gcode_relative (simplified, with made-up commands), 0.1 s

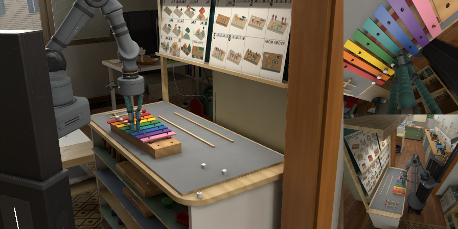R 381 -99 79, 0 0 -100, -57 -82 0, 13. Base. Camera -839 -883 586, 85 43 -31, 44 -90 -4

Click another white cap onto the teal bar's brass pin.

G91 G1 X0.0 Y0.0 Z0.0 A0.0 B0.0 C0.0 S7.6
